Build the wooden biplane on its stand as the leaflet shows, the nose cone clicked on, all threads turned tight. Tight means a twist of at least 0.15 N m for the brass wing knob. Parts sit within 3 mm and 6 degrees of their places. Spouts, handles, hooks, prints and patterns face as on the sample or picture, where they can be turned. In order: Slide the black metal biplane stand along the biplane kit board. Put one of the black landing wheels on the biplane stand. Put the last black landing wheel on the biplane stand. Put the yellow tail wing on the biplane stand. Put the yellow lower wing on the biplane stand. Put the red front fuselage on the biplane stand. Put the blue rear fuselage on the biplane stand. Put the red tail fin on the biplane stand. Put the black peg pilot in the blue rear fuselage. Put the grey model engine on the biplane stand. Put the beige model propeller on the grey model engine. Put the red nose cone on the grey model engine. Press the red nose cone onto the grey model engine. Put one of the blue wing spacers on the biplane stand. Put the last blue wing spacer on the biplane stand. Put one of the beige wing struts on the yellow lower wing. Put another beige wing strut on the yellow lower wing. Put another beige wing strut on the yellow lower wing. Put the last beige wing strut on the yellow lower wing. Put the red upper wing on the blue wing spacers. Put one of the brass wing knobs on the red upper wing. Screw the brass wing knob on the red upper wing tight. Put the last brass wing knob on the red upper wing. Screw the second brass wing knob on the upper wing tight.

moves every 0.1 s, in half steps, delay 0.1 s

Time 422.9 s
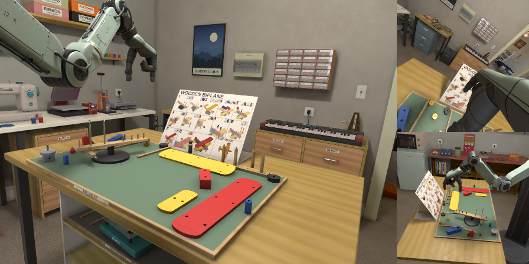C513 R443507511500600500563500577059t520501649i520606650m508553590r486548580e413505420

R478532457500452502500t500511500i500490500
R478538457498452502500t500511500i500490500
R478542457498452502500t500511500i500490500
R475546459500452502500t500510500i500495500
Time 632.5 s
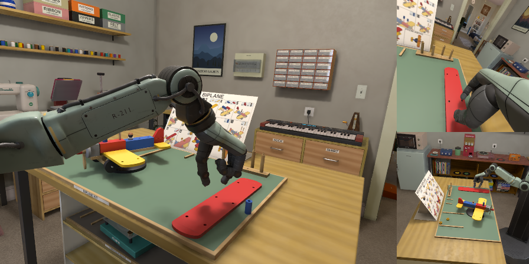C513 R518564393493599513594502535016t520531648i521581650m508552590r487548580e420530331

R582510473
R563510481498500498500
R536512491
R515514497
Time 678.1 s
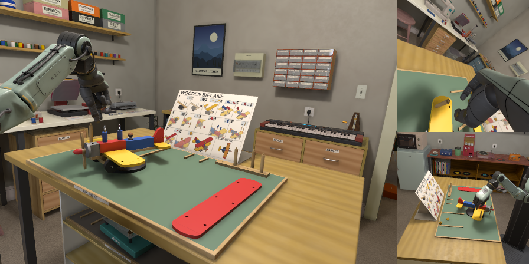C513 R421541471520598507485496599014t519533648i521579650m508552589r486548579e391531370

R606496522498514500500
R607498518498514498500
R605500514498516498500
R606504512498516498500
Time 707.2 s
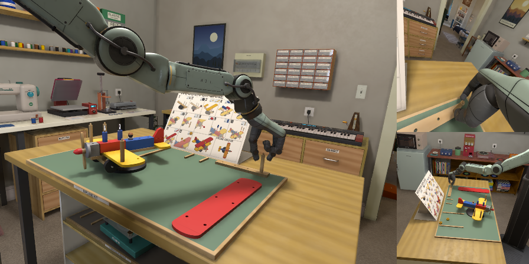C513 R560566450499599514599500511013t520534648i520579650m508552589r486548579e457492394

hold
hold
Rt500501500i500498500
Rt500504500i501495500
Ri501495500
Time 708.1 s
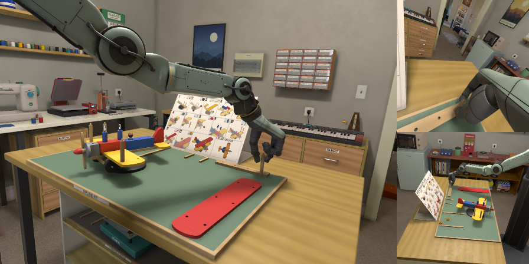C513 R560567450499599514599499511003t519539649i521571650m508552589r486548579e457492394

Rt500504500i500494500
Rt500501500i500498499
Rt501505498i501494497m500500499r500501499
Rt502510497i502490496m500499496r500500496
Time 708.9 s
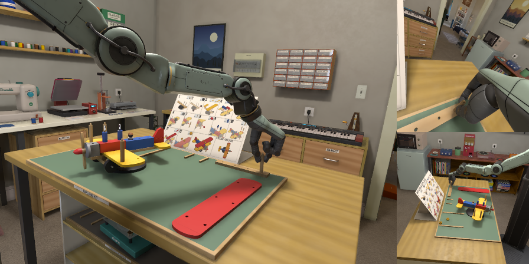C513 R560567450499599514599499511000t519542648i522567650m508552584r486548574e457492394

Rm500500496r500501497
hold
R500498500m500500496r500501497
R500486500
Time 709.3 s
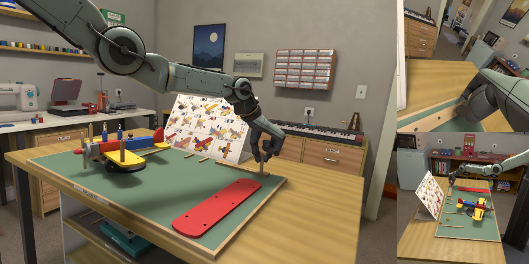C513 R560566450499599514599500511000t519542648i522567650m508552579r486549571e457492394

R498474500m500501497r500501497
R486464497
R475460493
R465458491500502502500m500501499r500501499
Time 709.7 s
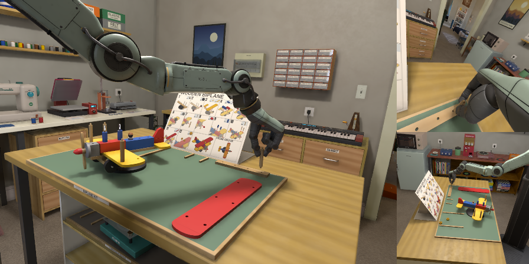C513 R557559449499599514599499511000t519542648i522567650m508553576r486550568e452498392

R451464491
R441470489500502500500
R436472486500504500500
R428472484500504502500
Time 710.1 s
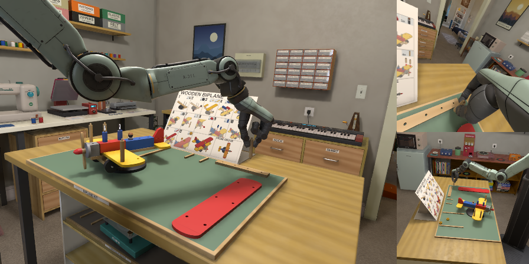C513 R545551447500599514600499508000t519542648i522567650m508554576r486551567e442508389

R418474482500504502500
R408476481500504502500
R402478480500504502500
R398480479500504502500
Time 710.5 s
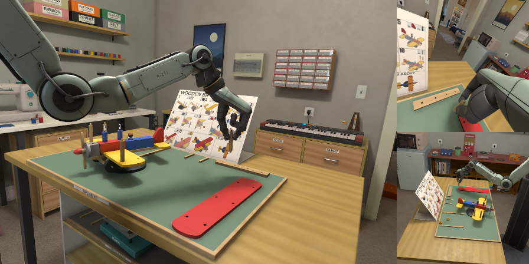C513 R525546443501599514600498505000t519542648i522567650m508554576r486551567e427519384

R397482476499504504500
R396484478499506504500
R398486479498506502500
R396488478498504502500
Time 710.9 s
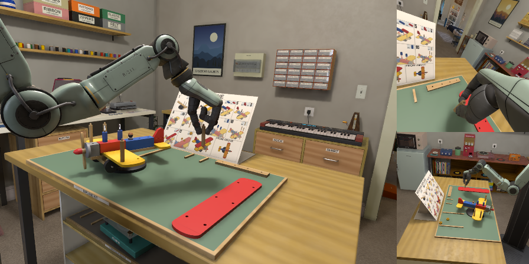C513 R503542438501599514600499500000t519542648i522567650m508554576r486551567e412526377

R396490478499504504500
R396494478499504504500
R396498478500504502500
R396504478500506502500
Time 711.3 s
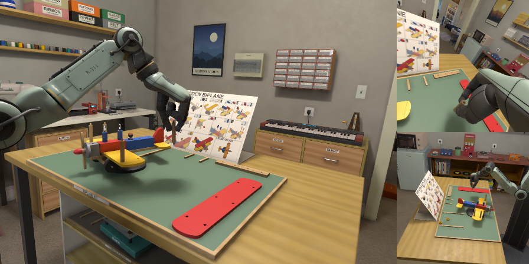C513 R480540433502599515600499497000t519542648i522567650m508554576r486551567e398531369

R400512479
R416522482500504502500
R437532486
R465532491
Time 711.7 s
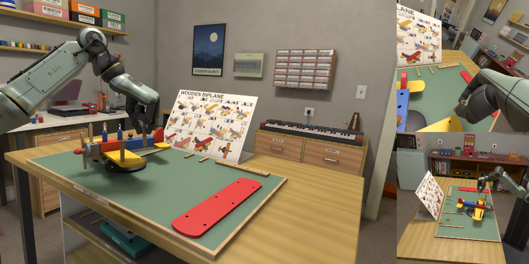C513 R461544429502599515600499494000t519542648i522567650m508554576r486551567e386532358

R488526498
R498518502
R500512500
R500506500
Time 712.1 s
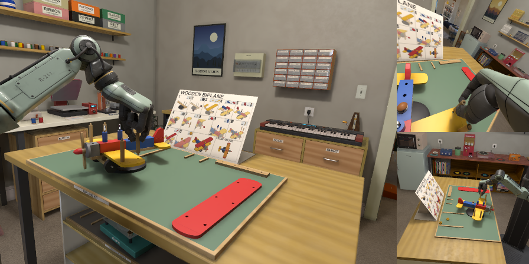C513 R460548429501599514600499494000t519542648i522567650m508554576r486551567e385532355

hold
hold
hold
R500502500500500502500
R502504500499500504500
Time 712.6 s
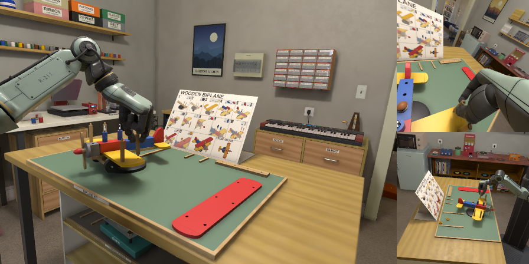C513 R460549429501599514600500494000t519542648i522567650m508554576r486551567e384532355

R502506498499500504500
R500506498
R500506500
R500506500
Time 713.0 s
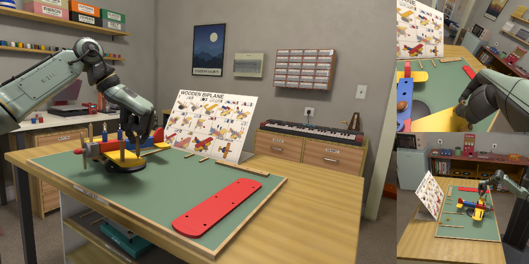C513 R460550428499599514600502494000t519542648i522567650m508554576r486551567e385532356

R500508500
R500508500
R500506500
hold
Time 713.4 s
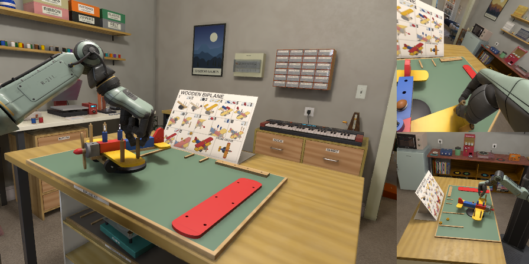C513 R460552428499599514600502494000t519542648i522567650m508554576r486551567e384532355

hold
Rt502509497i501492497
Rt501504499i501496499
Rt500499500i501500500
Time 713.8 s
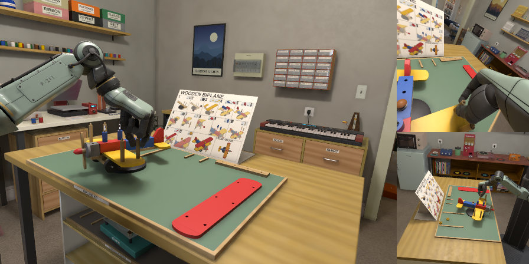C513 R460552428499599514600502494000t519542648i522568650m508554576r486551567e384532355

Ri500501500
Rt500499500
Rt500499500i499501500
Rt500498500i499502500
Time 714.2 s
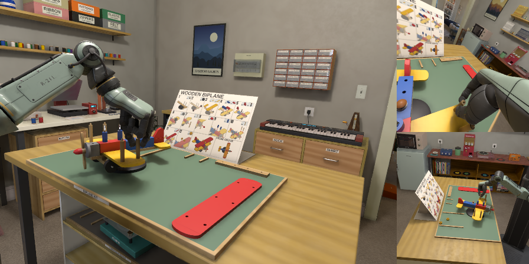C513 R460552428499599514600502494003t519540648i522569650m508554576r486551567e384532355

Rt500494500i499507500m500500502r500499502
Rt500494500i499508500m500499506r500499506
Rm500497507r500497508
Rm499500506r500498508
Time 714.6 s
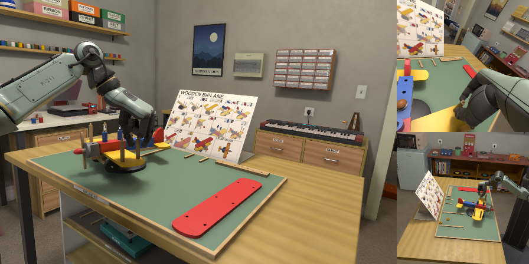C513 R460552428499599514600502494012t519534648i521577650m509553580r486550571e384532355

Ri500501500m499501505r500499506
Ri500501500m500501505r500500504
Rm500500503
Rm500500503
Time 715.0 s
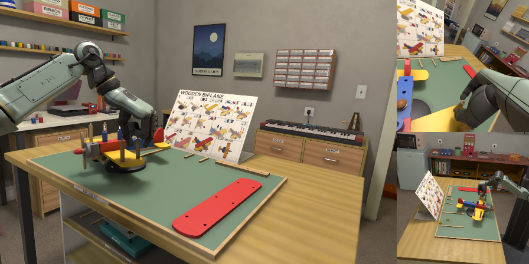C513 R460552428499599514600502494014t519533648i521579650m508553587r486548579e384532355

hold
Rm500500502
Rt501499500i500501500
R500490498t501495500i499505500
R501476496t501492500i499508500
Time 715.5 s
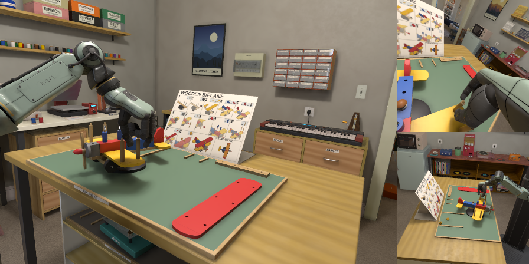C513 R460551428499599514600502494016t520532648i521581650m508553589r486548579e384532355

R505458485502504502500t500490500i499510500
R511446472504508503500t499490500i499510500
R534466460508516501500t500492500i500508499
R560498452510524502500
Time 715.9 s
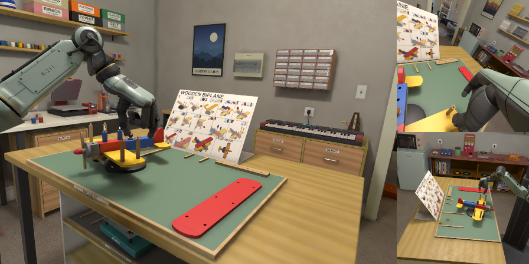C513 R464542423499598518599503487034t519520648i520593650m508553589r486548579e386532358

R574520451510526500500i500502500
R580530456511526496500
R583534461510526492500
R584534463510524492500
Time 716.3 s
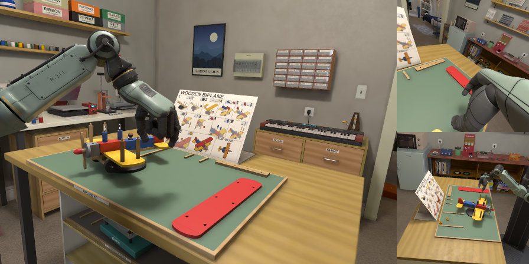C513 R481548413505597526595504468037t520518648i520595650m508553589r486548579e388532358

R584536465510522492500
R586538467510522490500
R585538469510522488500
R585538471510520488500
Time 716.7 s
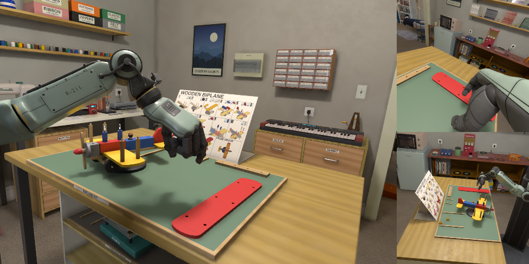C513 R501555406515594532589502454037t520518648i520595650m508553589r486548579e392532360

R584542473510518490500
R584544475508518489500
R571544481508516489500
R554544486506512491500
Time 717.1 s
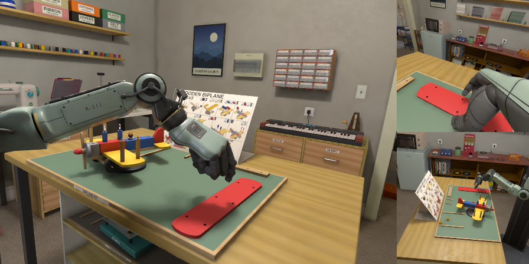C513 R519565400525590536582500443037t520518648i520595650m508553589r486548579e399531362

R532536492503508493500
R511528498
R502520500
R500512502
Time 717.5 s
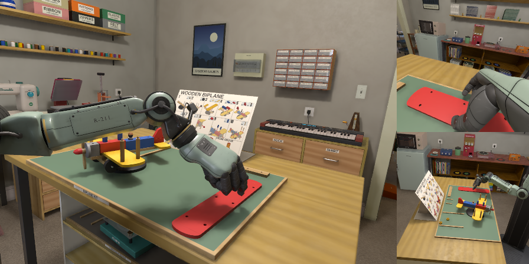C513 R523571399529588537580499440037t520518648i520595650m508553589r486548579e400531362

R500506502
hold
hold
R498512500
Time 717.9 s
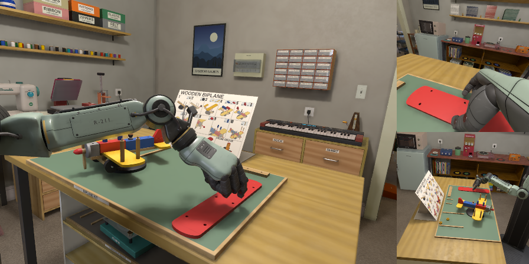C513 R523572399529588537580498440037t520518648i520595650m508553589r486548579e400531362

R498522500
R500524500
R500520500
R500512500
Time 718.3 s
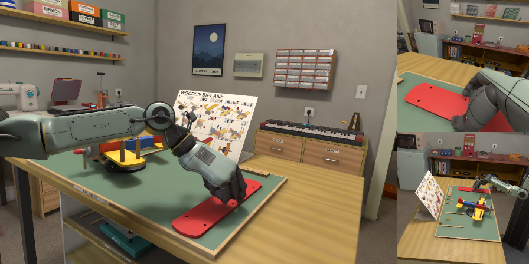C513 R523576399529588537580498440037t520518648i520595650m508553589r486548579e400531362

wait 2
Rt499500500
Rt499502500i500498500
Rt499505500i500495500
Rt499509500i500491500
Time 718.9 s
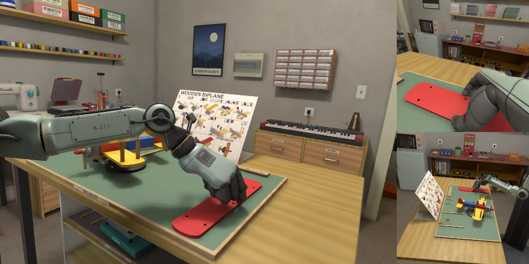C513 R523576399529588537580498440036t520518648i520594650m508553589r486548579e400531362

Rt499512500i500489500
Rt499511500i500499500
Rt499506499i501492498
Rt501520496i503477495m500500497r500501497
Rt502533491i505464490m500500496r500500496
